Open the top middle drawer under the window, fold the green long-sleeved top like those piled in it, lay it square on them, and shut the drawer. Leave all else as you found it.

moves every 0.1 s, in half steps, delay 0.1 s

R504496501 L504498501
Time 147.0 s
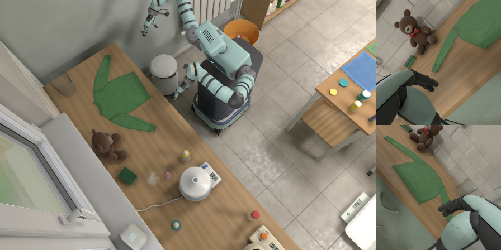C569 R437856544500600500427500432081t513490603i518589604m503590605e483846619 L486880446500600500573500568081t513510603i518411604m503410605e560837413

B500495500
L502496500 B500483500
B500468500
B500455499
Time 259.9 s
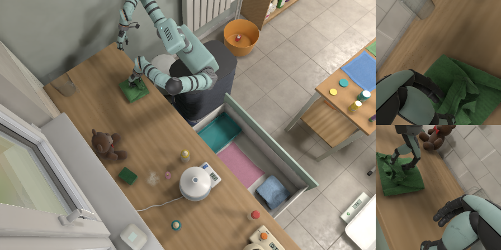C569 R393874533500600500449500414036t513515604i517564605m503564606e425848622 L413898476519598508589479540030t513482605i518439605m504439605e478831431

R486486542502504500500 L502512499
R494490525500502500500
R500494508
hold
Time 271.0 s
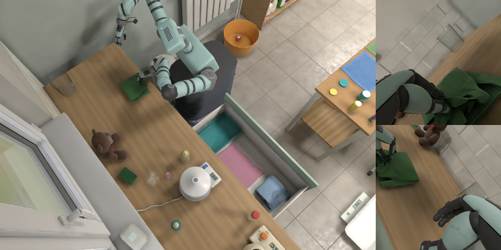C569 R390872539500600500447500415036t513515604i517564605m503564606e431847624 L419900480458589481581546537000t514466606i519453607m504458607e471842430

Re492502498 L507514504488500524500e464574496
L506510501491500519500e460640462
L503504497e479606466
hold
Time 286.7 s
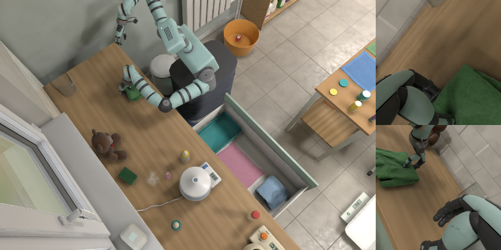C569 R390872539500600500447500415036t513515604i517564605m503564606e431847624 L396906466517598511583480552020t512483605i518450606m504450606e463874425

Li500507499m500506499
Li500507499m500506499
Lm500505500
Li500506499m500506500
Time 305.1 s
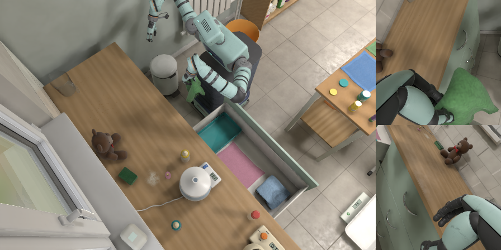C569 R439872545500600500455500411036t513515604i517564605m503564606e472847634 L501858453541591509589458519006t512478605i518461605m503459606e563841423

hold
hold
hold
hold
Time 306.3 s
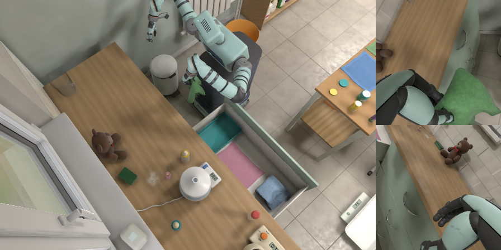C569 R439872545500600500455500411036t513515604i517564605m503564606e472847634 L501858453541591509589458519006t512478605i518461604m503459606e563841423

hold
hold
hold
hold
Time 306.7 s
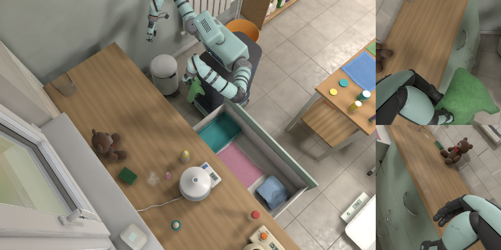C569 R439872545500600500455500411036t513515604i517564605m503564606e472847634 L501858453541591509589458519006t512479605i518461604m503459606e563841423

hold
hold
hold
hold
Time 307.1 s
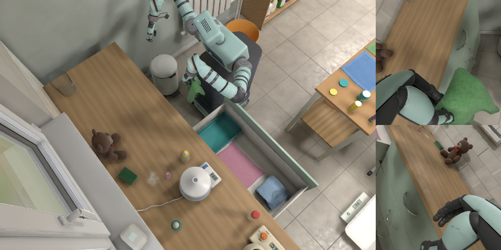C569 R439872545500600500455500411036t513515604i517564605m503564606e472847634 L501858453541591509589458519006t512479605i518461604m503459606e563841423

hold
hold
hold
hold
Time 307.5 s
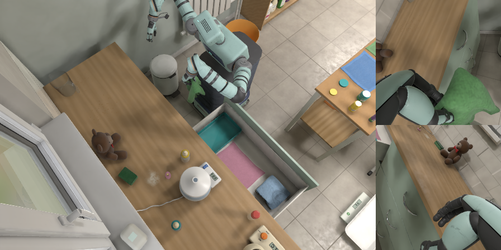C569 R439872545500600500455500411036t513515604i517564605m503564606e472847634 L501858453541591509589458519006t512479605i518461604m503459606e563841423

hold
hold
hold
hold
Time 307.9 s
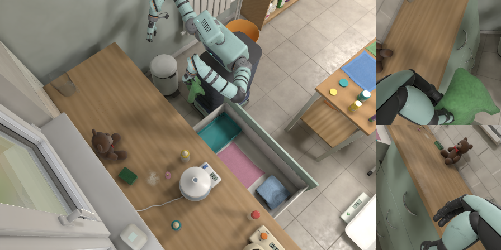C569 R439872545500600500455500411036t513515604i517564605m503564606e472847634 L501858453541591509589458519006t512479605i518461604m503459606e563841423

hold
hold
hold
hold
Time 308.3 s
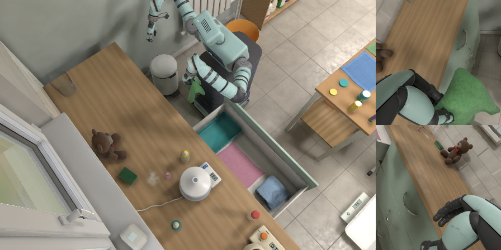C569 R439872545500600500455500411036t513515604i517564605m503564606e472847634 L501858453541591509589458519006t512479605i518461604m503459606e563841423

hold
hold
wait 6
B500501500
B500506500
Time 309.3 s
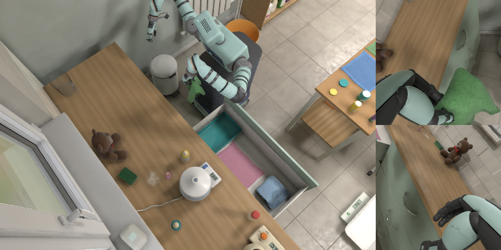C569 R439872545500600500455500411036t513515604i517564605m503564606e472847634 L501858453541591509589458519006t512479605i518461604m503459606e563841423

B500514500
B499524500
B499534501
B499543501
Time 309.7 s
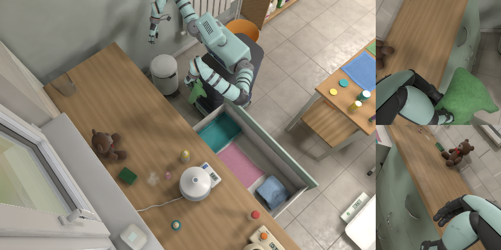C569 R445873538500600500455500411036t513515604i517564605m503564606e478847626 L508858446541591509588458520006t512479605i518461604m503459606e570841415

B499550500
B499556500
B500561501
B499564501
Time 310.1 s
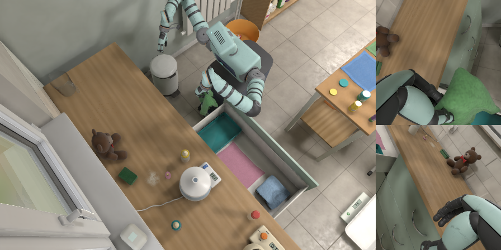C569 R462872519500600500456500410036t513515604i517564605m503564606e494847608 L524858427541591509588458520006t512479605i518461604m503459606e586841397

B499566501
B499567501
B499566501
B499564500
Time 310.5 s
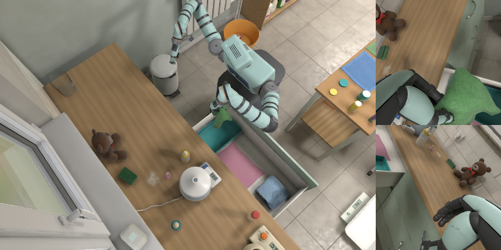C569 R481872496500600500456500410036t513515604i517564605m503564606e513847585 L544858405541591510588458520006t512479605i518461604m503459606e606841375

B499560500
B499555501
B499549501
B500541501
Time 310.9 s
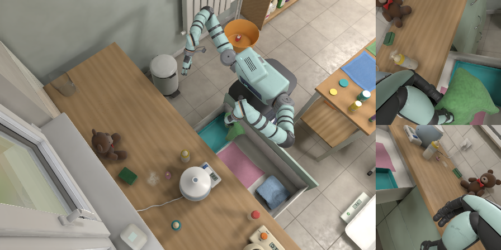C569 R498872477500600500456500410036t513515604i517564605m503564606e530847566 L561858386541591510588458520006t512479605i518461604m503459606e622841356

B500532500
B499523500
B499514500
hold
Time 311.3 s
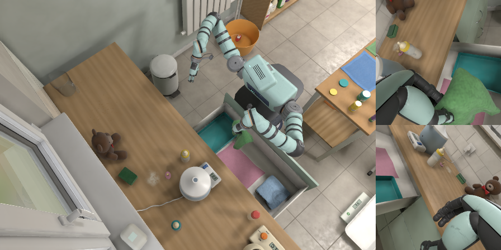C569 R505872469500600500456500410036t513515604i517564605m503564606e537847558 L568858377541591510588458520006t512479605i518461604m503459606e630840348

hold
hold
hold
hold
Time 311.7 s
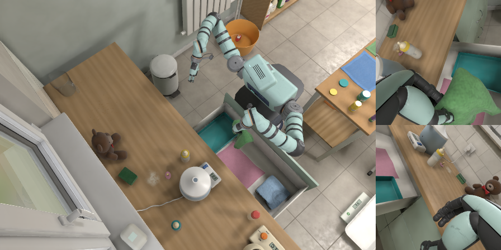C569 R505872469500600500456500410036t513515604i517564605m503564606e537847558 L567858378541591509588458520006t512479605i518461604m503459606e630841348

hold
hold
hold
hold
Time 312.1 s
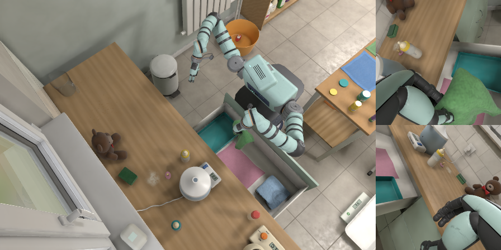C569 R505872469500600500456500410036t513515604i517564605m503564606e537847558 L568858378541591510588458520006t512479605i518461604m503459606e630841348

hold
hold
hold
hold
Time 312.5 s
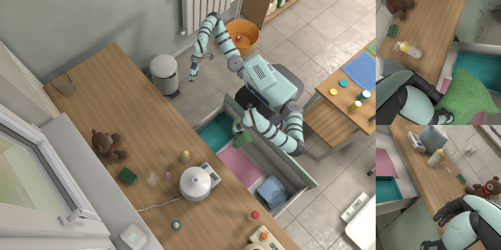C569 R505872469500600500456500410036t513515604i517564605m503564606e537847558 L568858378541591510588458520006t512479605i518461604m503459606e630841348

hold
hold
hold
hold
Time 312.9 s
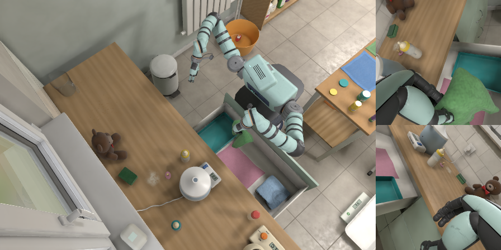C569 R505872469500600500456500410036t513515604i517564605m503564606e537847558 L568858378541591510588458520006t512479605i518461604m503459606e630841348

hold
hold
hold
hold
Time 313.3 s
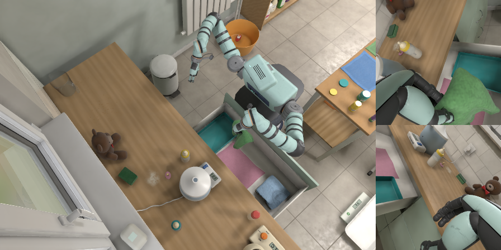C569 R505872469500600500456500410036t513515604i517564605m503564606e537847558 L568858378541591510588458520006t512479605i518461604m503459606e630841348

hold
hold
hold
hold
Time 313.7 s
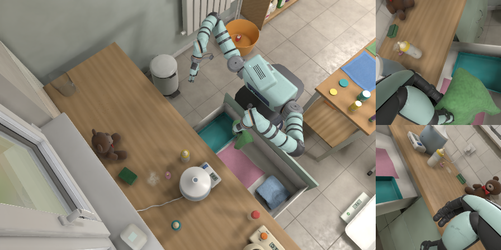C569 R505872469500600500456500410036t513515604i517564605m503564606e537847558 L568858378541591510588458520006t512479605i518461604m503459606e630841348

hold
hold
hold
hold
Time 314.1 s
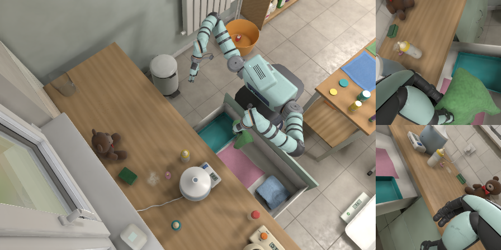C569 R505872469500600500456500410036t513515604i517564605m503564606e537847558 L568858378541591510588458520006t512479605i518461604m503459606e630841348

hold
hold
hold
hold
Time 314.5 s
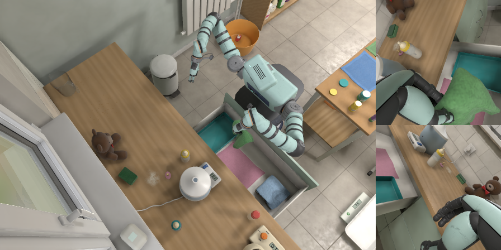C569 R505872469500600500456500410036t513515604i517564605m503564606e537847558 L568858378541591510588458520006t512479605i518461604m503459606e630841348

hold
hold
hold
hold
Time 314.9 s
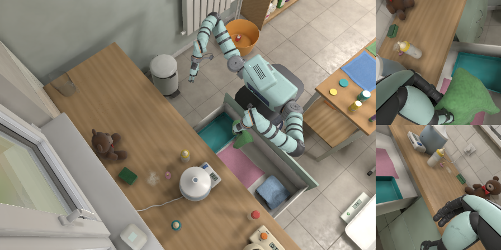C569 R505872469500600500456500410036t513515604i517564605m503564606e537847558 L568858378541591510588458520006t512479605i518461604m503459606e630841348

hold
hold
hold
hold
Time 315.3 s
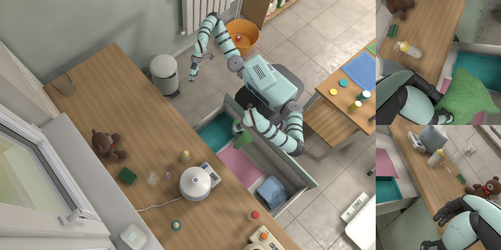C569 R505872469500600500456500410036t513515604i517564605m503564606e537847558 L568858378541591510588458520006t512479605i518461604m503459606e630841348

hold
hold
hold
hold
hold
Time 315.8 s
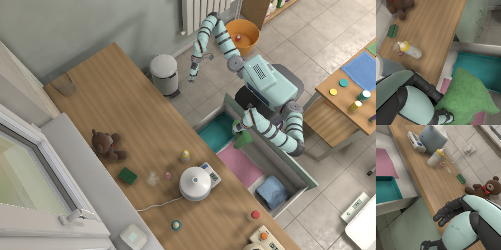C569 R505872469500600500456500410036t513515604i517564605m503564606e537847558 L568858378541591510588458520006t512479605i518461604m503459606e630841348

hold
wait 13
L527504474500508498500e536494494
L551512449499516496500e575482495
L562514439499518494500e585474504
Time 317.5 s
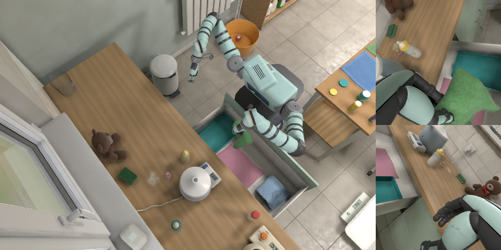C569 R505872469500600500456500410036t513515604i517564605m503564606e537847558 L571859374543590508589457516006t512479605i518461604m503459606e639838347

L560514438499520494500e584464518
L558514438499518496500e576472518
L547510450499512496500e550496506
L524504475499506498500
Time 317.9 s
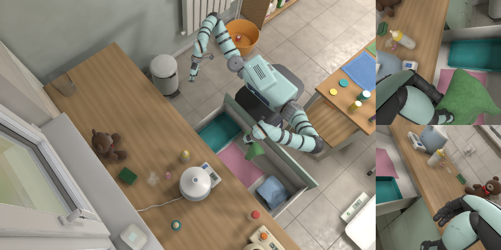C569 R505872469500600500456500410036t513515604i517564605m503564606e537847558 L584863360547588502588453505006t513479605i518461604m503459606e655834350

hold
L500496502
hold
hold
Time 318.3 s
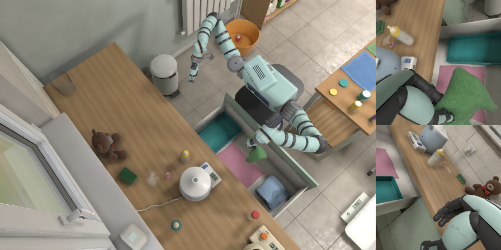C569 R505872469500600500456500410036t513515604i517564605m503564606e537847558 L586863359547588500588453504006t513479605i518461604m503459606e655834350

hold
hold
Li495525484
hold
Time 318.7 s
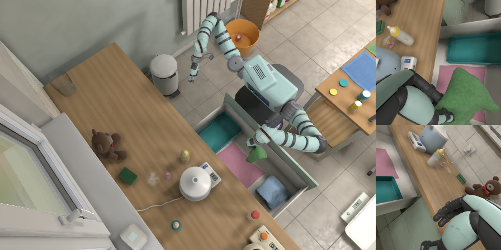C569 R505872469500600500456500410036t513515604i517564605m503564606e537847558 L586863359547588500588453504006t513479605i518461604m503459606e655834350

hold
hold
Lm502516490
hold
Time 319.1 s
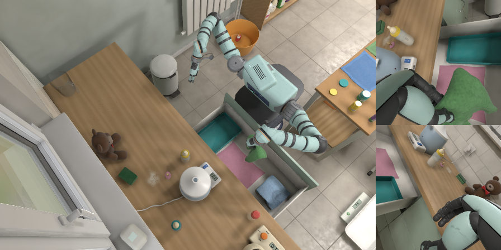C569 R505872469500600500456500410036t513515604i517564605m503564606e537847558 L586863359547588500588453504005t513478605i518461604m503459606e655834350

hold
hold
hold
hold
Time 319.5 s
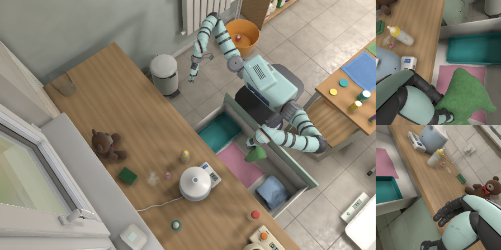C569 R505872469500600500456500410036t513515604i517564605m503564606e537847558 L586863359547588500588453504006t513478605i518461604m503459606e655834350

hold
hold
hold
hold
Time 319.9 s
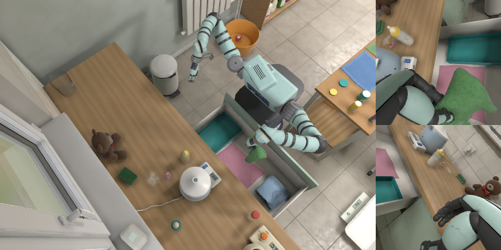C569 R505872469500600500456500410036t513515604i517564605m503564606e537847558 L586863359547588500588453504006t513478605i518461604m503459606e655834350

hold
hold
hold
hold
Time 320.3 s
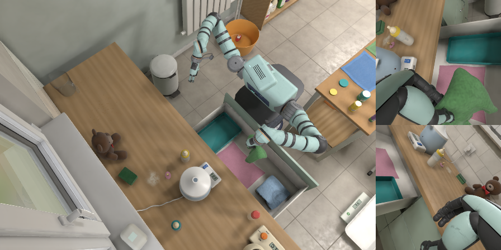C569 R505872469500600500456500410036t513515604i517564605m503564606e537847558 L586863359547588500588453504006t513478605i518461604m503459606e655834350

hold
hold
hold
hold
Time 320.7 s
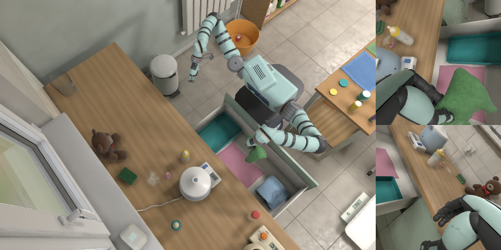C569 R505872469500600500456500410036t513515604i517564605m503564606e537847558 L586863359547588500588453504006t513478605i518461604m503459606e655834350

hold
hold
hold
L526508475501502502500
L551518449
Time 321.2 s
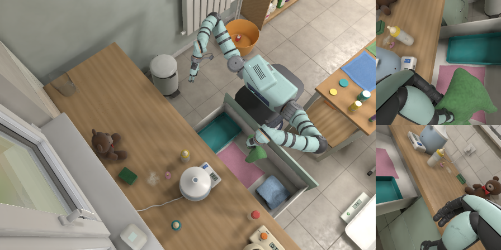C569 R505872469500600500456500410036t513515604i517564605m503564606e537847558 L588864357547588500588453503006t513478605i518461604m503459606e658836349

L562522437501500504500
L562522437
L560520438500500502500
L558520440499502504500
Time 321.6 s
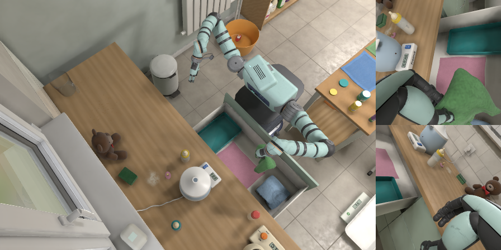C569 R505872469500600500456500410036t513515604i517564605m503564606e537847558 L601870342544590501590456502006t513478605i518461604m503459606e671845348

L557520442
L560520440500504500500
L560520440500508498500
L557520442499512496500
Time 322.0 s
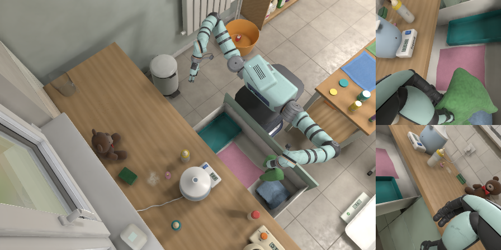C569 R505872469500600500456500410036t513515604i517564605m503564606e537847558 L614875329543590500590457499006t513478605i518461604m503459606e680852349

L557520442499514496500
L557518442498514493500
L557518444498518491500
L554518445498522491500
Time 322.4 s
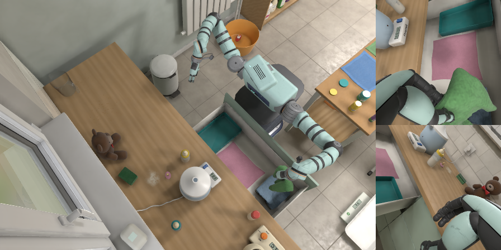C569 R505872469500600500456500410036t513515604i517564605m503564606e537847558 L627880316547588494587453488005t513478605i518461604m503459606e684855350

L553516449496524489500t505455476
L551514450495528486500
L549514450495530486500
L548516452495530488500
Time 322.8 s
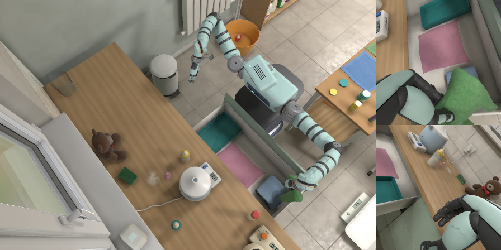C569 R505872469500600500456500410036t513515604i517564605m503564606e537847558 L638884303552584482579445472005t514478605i518461605m503459606e684856349

L545516457494528490500
L540516462496524493500
L537516466495522495500
L537516466495522495500
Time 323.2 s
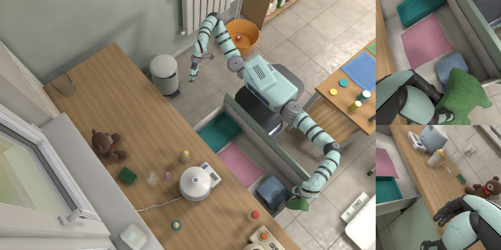C569 R505872469500600500456500410036t513515604i517564605m503564606e537847558 L648889294552580470569440460005t514478605i518460605m503459607e684856349

L535518467497520495500
L532522469497520495500
L529528472495524497500
L526534477495526497500
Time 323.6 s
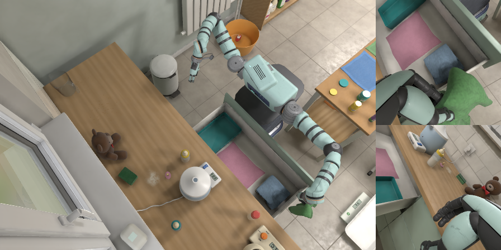C569 R505872469500600500456500410036t513515604i517564605m503564606e537847558 L655895286549578460560437450005t514477605i518460605m503459607e685857349

L517536488499520498500
L510538494502514500500
L507538498501512502500
L504538499501510502500
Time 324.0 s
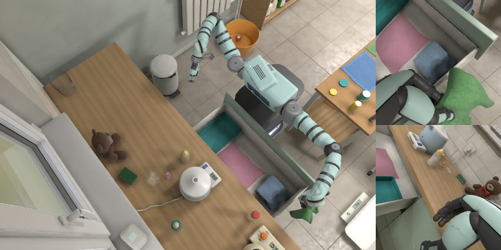C569 R505872469500600500456500410036t513515604i517564605m503564606e537847558 L657904283543578454553437443005t515477605i518460605m503459607e686859350

L504538501501508502500
L504536501501506502500
L501520502500504502500
hold
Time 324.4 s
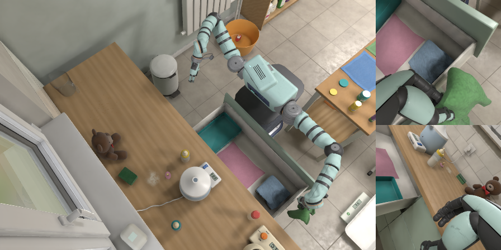C569 R505872469500600500456500410036t513515604i517564605m503564606e537847558 L658912283540578453550438440005t515477605i518460605m503459607e686859350

hold
hold
hold
hold
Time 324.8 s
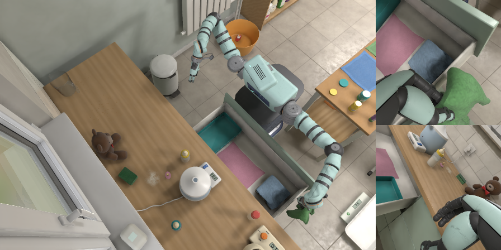C569 R505872469500600500456500410036t513515604i517564605m503564606e537847558 L658912283540578453551438440005t515477605i518460605m503459607e687859350

L499496504502500500500
hold
hold
hold
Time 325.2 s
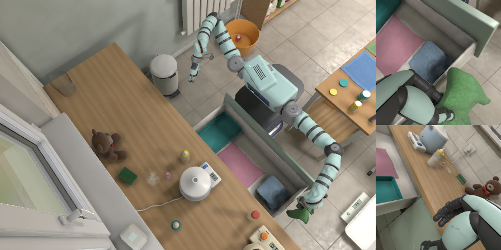C569 R505872469500600500456500410036t513515604i517564605m503564606e537847558 L657912283540579453551439439005t515477605i518460605m503459607e686859350

hold
hold
hold
hold
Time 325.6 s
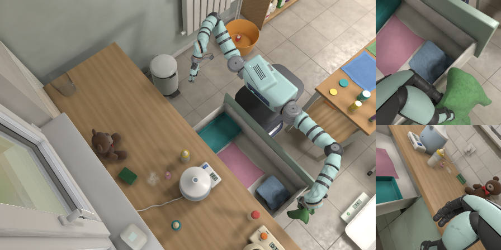C569 R505872469500600500456500410036t513515604i517564605m503564606e537847558 L657912283540579453551439439005t515477605i518460605m503459607e686859350

hold
hold
hold
hold
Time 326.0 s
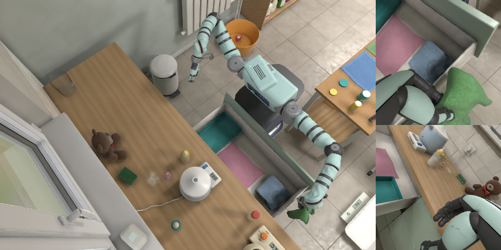C569 R505872469500600500456500410036t513515604i517564605m503564606e537847558 L657912283540579453551439439005t515477605i518460605m503459607e686859350

hold
hold
hold
hold
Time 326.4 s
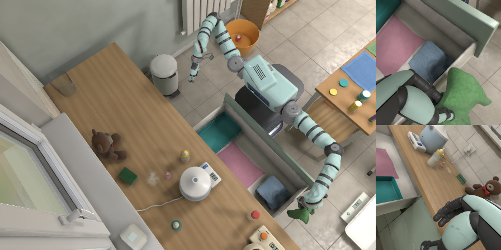C569 R505872469500600500456500410036t513515604i517564605m503564606e537847558 L657912283540579453551439439005t515477605i518460605m503459607e686859350

hold
hold
hold
hold
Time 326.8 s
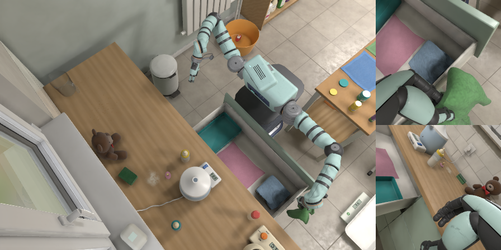C569 R505872469500600500456500410036t513515604i517564605m503564606e537847558 L657912283540579453551439439005t515477605i518460605m503459607e686859350

hold
hold
hold
hold
